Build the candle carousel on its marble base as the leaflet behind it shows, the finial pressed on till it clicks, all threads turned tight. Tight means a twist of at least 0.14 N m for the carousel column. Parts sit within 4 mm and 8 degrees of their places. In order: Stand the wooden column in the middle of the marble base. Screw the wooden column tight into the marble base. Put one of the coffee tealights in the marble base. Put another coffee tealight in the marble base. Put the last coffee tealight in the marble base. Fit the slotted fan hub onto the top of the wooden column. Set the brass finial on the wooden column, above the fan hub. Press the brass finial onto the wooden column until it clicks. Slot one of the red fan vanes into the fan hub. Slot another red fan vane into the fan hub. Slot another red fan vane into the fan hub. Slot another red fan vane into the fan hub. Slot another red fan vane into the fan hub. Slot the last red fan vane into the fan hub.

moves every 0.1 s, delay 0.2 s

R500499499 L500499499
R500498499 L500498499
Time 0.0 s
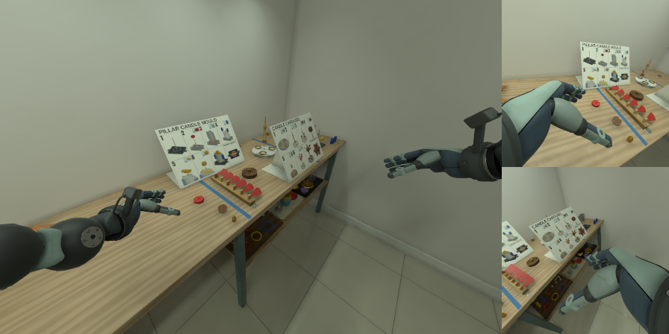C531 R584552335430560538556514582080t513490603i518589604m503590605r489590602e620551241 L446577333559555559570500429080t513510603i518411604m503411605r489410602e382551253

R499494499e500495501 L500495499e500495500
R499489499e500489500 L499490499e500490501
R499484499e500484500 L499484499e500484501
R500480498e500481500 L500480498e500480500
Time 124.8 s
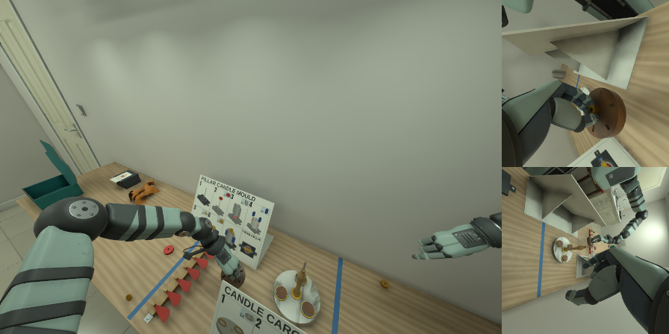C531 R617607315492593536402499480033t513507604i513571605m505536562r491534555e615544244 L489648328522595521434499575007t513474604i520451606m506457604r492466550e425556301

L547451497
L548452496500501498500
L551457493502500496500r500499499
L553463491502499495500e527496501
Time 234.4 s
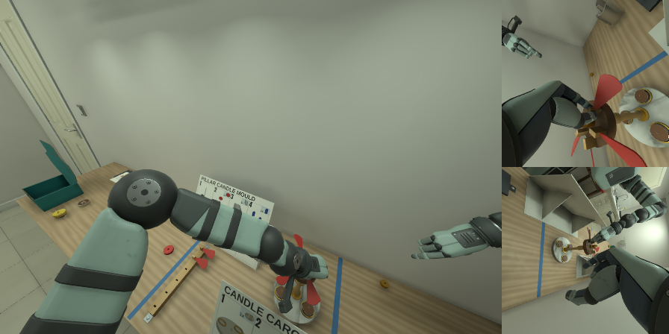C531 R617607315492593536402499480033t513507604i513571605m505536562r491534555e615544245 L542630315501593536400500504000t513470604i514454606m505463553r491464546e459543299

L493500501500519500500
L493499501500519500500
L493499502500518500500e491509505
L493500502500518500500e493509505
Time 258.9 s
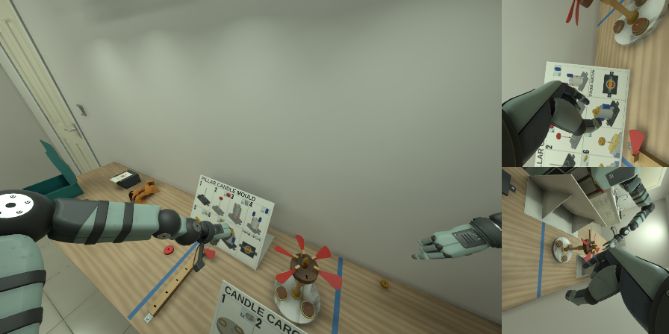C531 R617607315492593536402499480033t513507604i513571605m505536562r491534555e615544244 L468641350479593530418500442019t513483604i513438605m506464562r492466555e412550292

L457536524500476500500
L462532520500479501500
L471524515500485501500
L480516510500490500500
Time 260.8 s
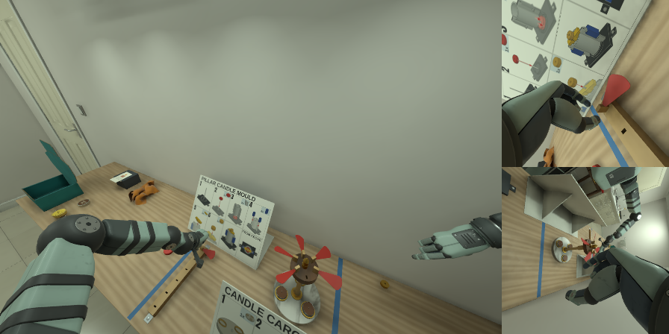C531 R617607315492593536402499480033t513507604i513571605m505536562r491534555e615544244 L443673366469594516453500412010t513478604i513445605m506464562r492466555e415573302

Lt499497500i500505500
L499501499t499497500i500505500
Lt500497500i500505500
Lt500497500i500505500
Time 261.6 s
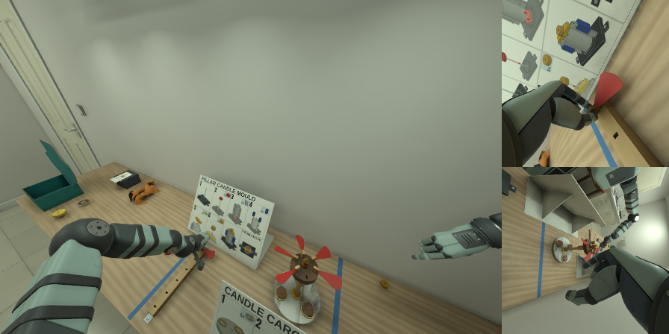C531 R617607315492593536402499480033t513507604i513571605m505536562r491534555e615544244 L443677366470594516452500412000t513471604i513453606m506464562r492466555e416575302

L499498499t501492497i502512496m500500498r500500498
L499489499t501490496i503514495m500500497
L501478498500501500500t501490497r500500497
L509467494498507502500i502512496m500500497
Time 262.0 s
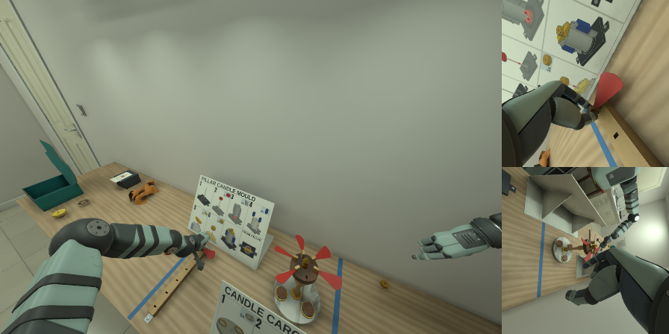C531 R617607315492593536402499480033t513507604i513571605m505536562r491534555e615544244 L443677366470594516452500412000t513471604i514454606m506464561r492466555e416575302

L519460489495514504500r500500498e502470495
L530454485493518505500m500500497r500500498e507464494
L537450481493519506500e513461494
L540450478494519506500t503489497m500500497r500500498
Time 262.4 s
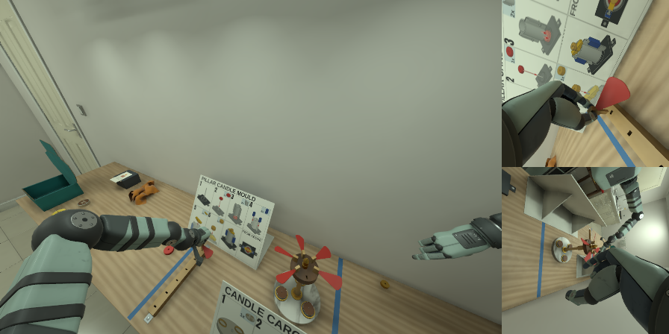C531 R617607314492593536402499480033t513507604i513571605m505536562r491534555e616544244 L447665365469594516444496417000t512471604i516455606m506464558r492466552e415566300

L541451476495519506500
L543452474496519505500m500500498r500500498
L543455472496518505500
L544457471497518504500
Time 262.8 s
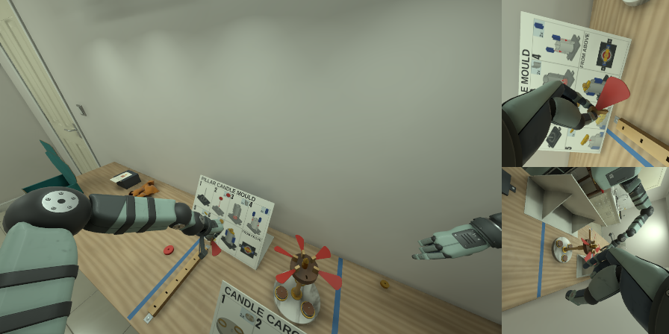C531 R617607315492593536402499480033t513507604i513571605m505536562r491534555e615544244 L465642355466592518423483439000t512470604i516455606m506464555r492466549e423545296

L545460470498517502500t503490496i500511495m500499499r500499499
L546463469499517501500e518480489
L547465468499517500500
L549469466499516499500
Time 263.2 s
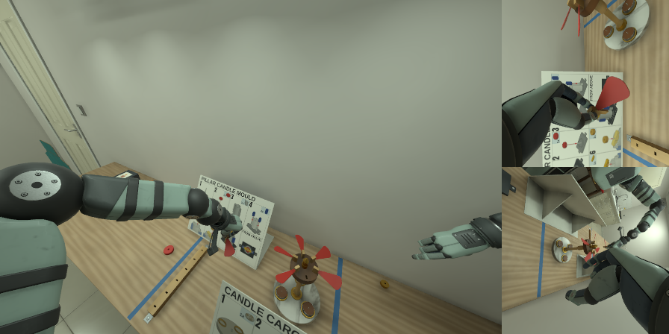C531 R617607315492593536402499480033t513507604i513571605m505536562r491534555e615544244 L484624344467591523411477461000t512471604i515455606m506463553r492466548e431534290

L550473465500515497500t503489497i502510496r500499499
L552479464500515495500
L552485465500515493500
L555495466499514492500
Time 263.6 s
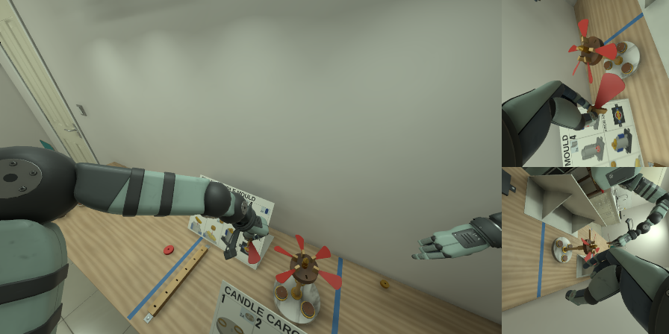C531 R617607315492593536402499480033t513507604i513571605m505536562r491534555e615544244 L506612331475592530404479483000t513471604i514455605m506463553r492465547e440527286

L554505469499512491500e527511512
L550517476498509491500
L542524485498506492500
L530524494499504495500
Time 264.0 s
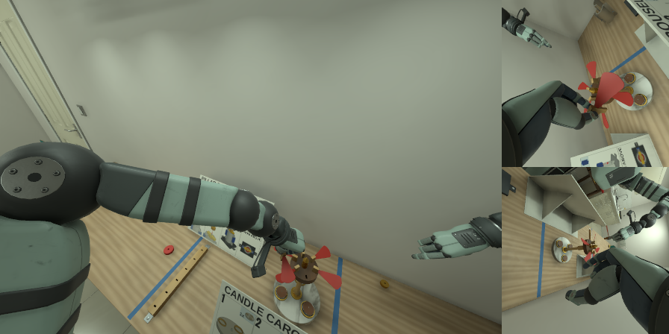C531 R617607315492593536402499480033t513507604i513571605m505536562r491534555e615544245 L527610319489594532401488500000t514470604i514455606m506463553r492464547e448528288

L518520499500502497500
L509513501
L503507500
L500502499
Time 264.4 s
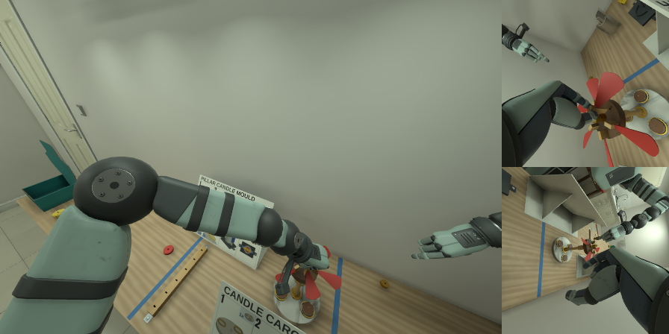C531 R617607315492593536402499480033t513507604i513571605m505536562r491534555e615544244 L541620315498595531400496506000t514470604i514455606m506463553r492464547e457536293

hold
L499499500
hold
L499500499500500499500
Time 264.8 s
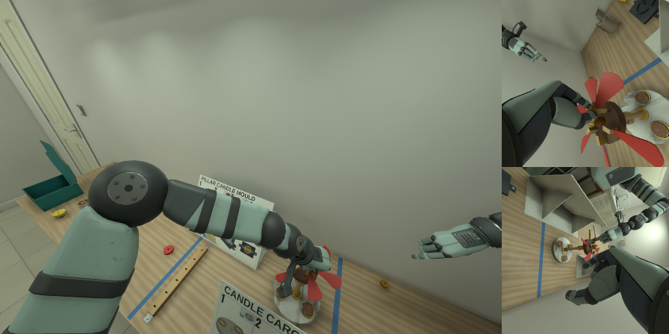C531 R617607315492593536402499480033t513507604i513571605m505536562r491534555e615544244 L542622316498595531400496506000t514470604i514455606m506463553r492464547e459537294

L498501500499500497500
L497503502499500494500
L497503502499500494500
L498502501499500496500
L499501500
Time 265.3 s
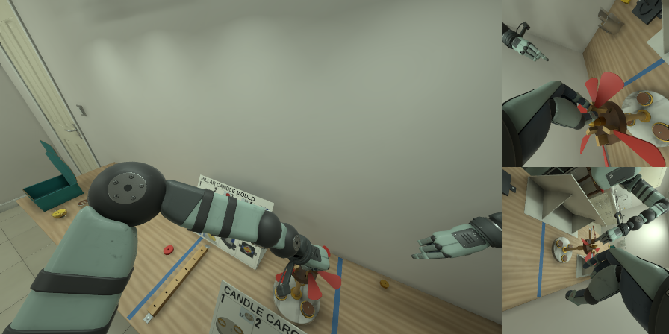C531 R617607315492593536402499480033t513507604i513571605m505536562r491534555e615544245 L542623316502595530400500506000t514470604i514455606m506463553r492464547e457539296

hold
hold
L499500498
hold
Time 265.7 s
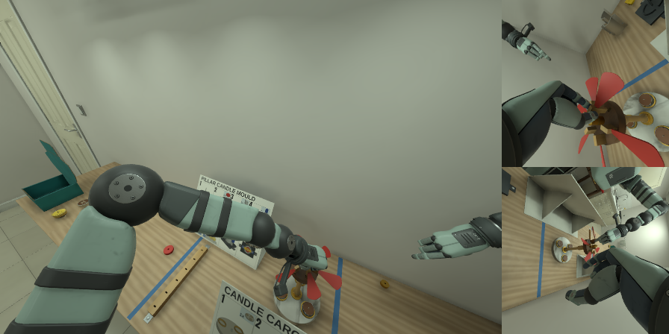C531 R617607315492593536402499480033t513507604i513571605m505536562r491534555e615544244 L542624317506595529400504506000t514470604i514455606m506463553r492464547e456540297

hold
Lt501490497i501511496r499499500
hold
L499500499
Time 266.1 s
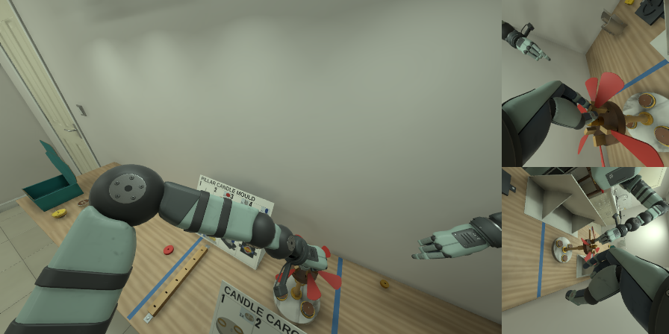C531 R617607315492593536402499480033t513507604i513571605m505536562r491534555e615544244 L542624317506595529400504506000t514470604i514455606m506463553r492464547e456540297

L499501499
L498503499
L498504499
L498503499
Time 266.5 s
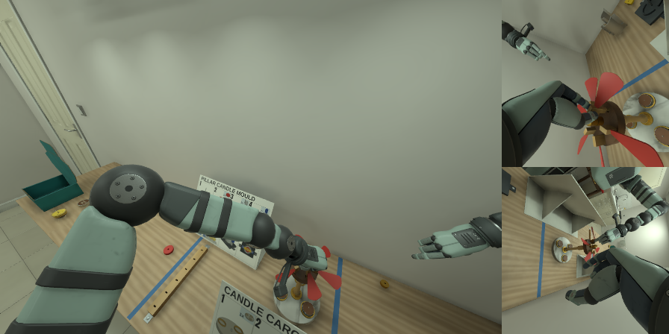C531 R617607315492593536402499480033t513507604i513571605m505536562r491534555e615544244 L542624317505595529400504506000t513470604i514455606m506463553r491463547e456541297

L499503499
L499503499
hold
L498503499
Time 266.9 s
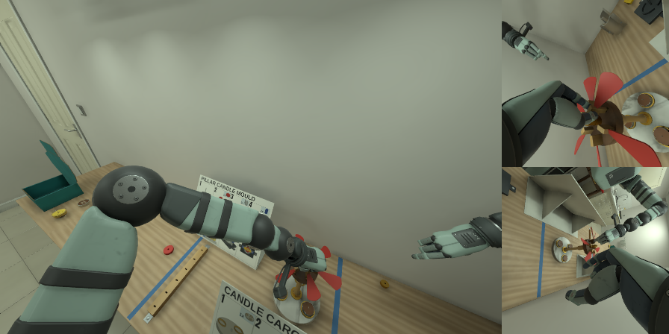C531 R617607315492593536402499480033t513507604i513571605m505536562r491534555e615544244 L542626317506595529400504506000t513470604i514455606m506463553r491463547e456541298

hold
hold
hold
L498497499
L498493499
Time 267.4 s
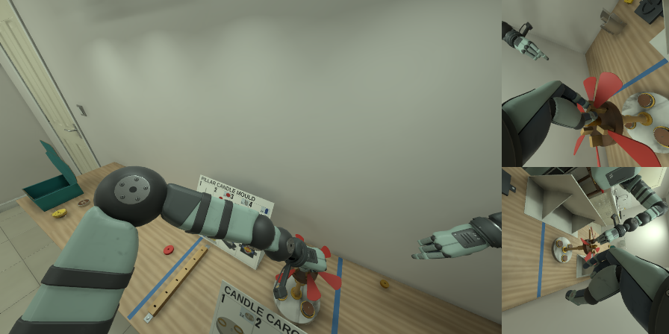C531 R617607315492593536402499480033t513508604i513571605m505536562r491534555e615544245 L542626317506595530400504506000t513470604i514455606m506463553r491463547e456542298

L499492499
L499493499
hold
L499499499
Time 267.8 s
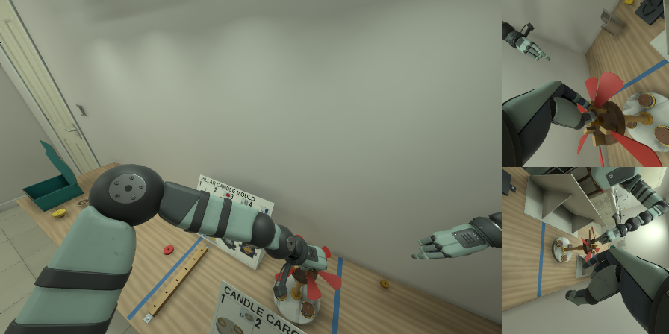C531 R617607315492593536402499480033t513507604i513571605m505536562r491534555e615544244 L542624317505595529400504506000t513470604i514455606m506463553r491463547e455540297

hold
L499501499
hold
hold
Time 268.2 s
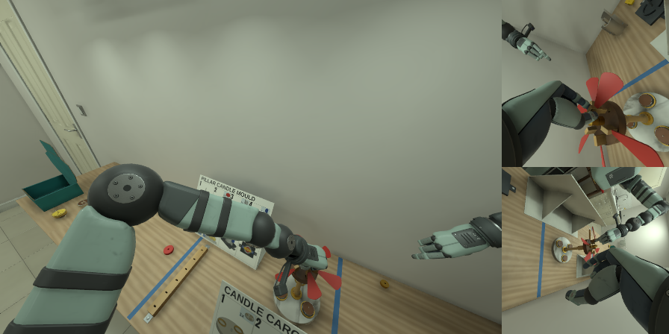C531 R617607315492593536402499480033t513507604i513571605m505536562r491534555e615544244 L542624317506595529400504506000t513470604i514455606m506463553r491463547e455540297

hold
L498500498499503499500
L498502498499505498500
L498503499t500490496
L498503499
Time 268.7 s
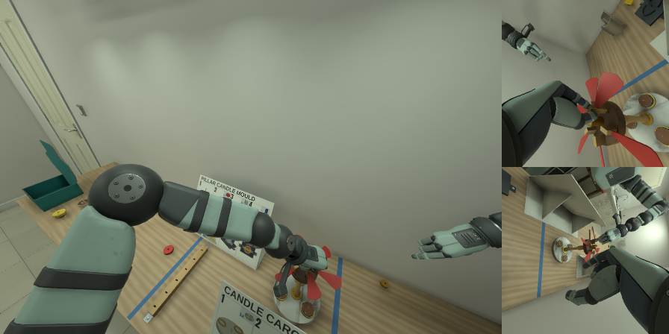C531 R617607315492593536402499480033t513507604i513571605m505536562r491534555e615544244 L542624316507596528401505509000t513470604i514455606m506463553r491463547e454541298

L499503499
L499503498
L499503499
L498503499
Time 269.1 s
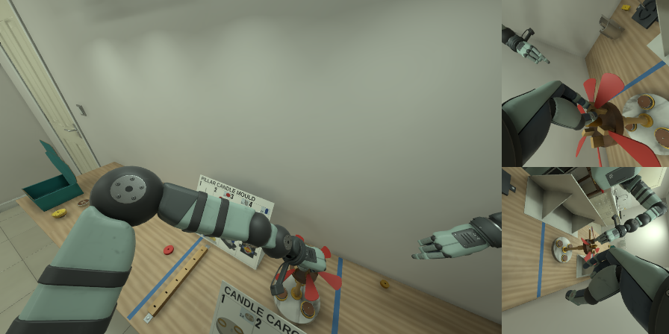C531 R617607315492593536402499480033t513507604i513571605m505536562r491534555e615544244 L542626316508596528401506511000t512470604i514455606m506463553r491463547e455542298

hold
L498502499
hold
hold
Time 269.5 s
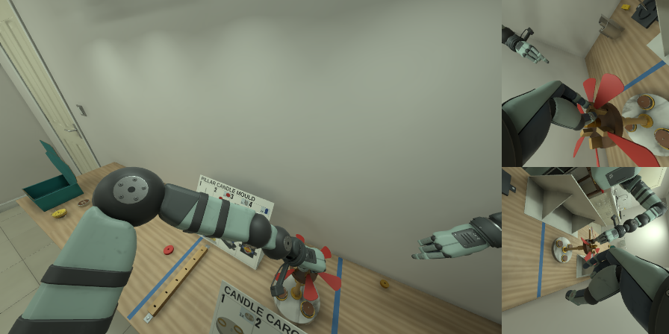C531 R617607315492593536402499480033t513507604i513571605m505536562r491534555e615544245 L542626316509596528401506511000t512470603i514455606m506463553r491463547e455542299

L498497499
L498492499
L498491499e498499500
L499493499t503490497
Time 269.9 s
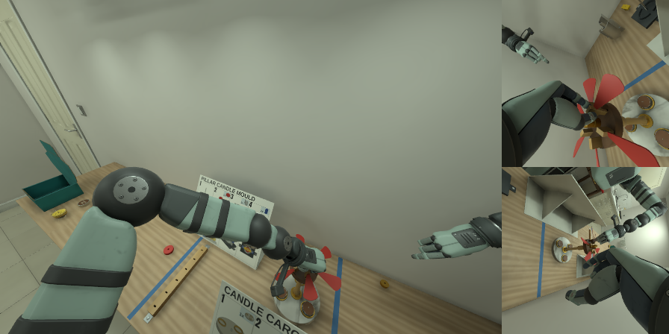C531 R617607315492593536402499480033t513507604i513571605m505536562r491534555e615544245 L542626316508596528401506511000t512470603i514455606m506463553r491463547e454542298

L499497499
hold
L499500499
hold
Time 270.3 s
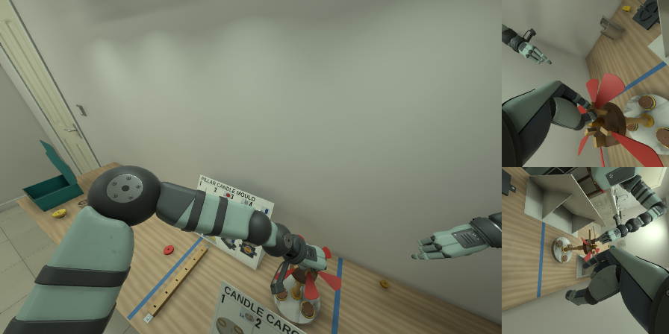C531 R617607315492593536402499480033t513507604i513571605m505536562r491534555e615544244 L542624316508596528401506511000t513470604i514455606m506463553r491463547e454541298

hold
hold
L498500499499498496500
L497500499498496492500
L497500499499497492500
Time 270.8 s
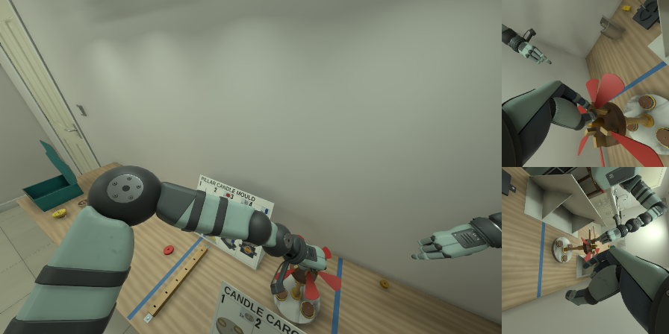C531 R617607315492593536402499480033t513507604i513571605m505536562r491534555e615544244 L542624316508596528401506511000t513470604i514455606m506463553r491463547e454542298

L497500499500498494500
L499500499
L499501499
L500501499
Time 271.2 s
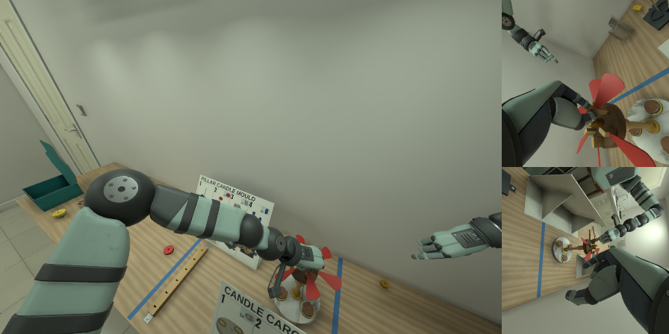C531 R617607315492593536402499480033t513507604i513571605m505536562r491534555e615544244 L541624316517595527401516506000t513470604i514455606m506463553r491463547e449545300

hold
hold
hold
L498501499
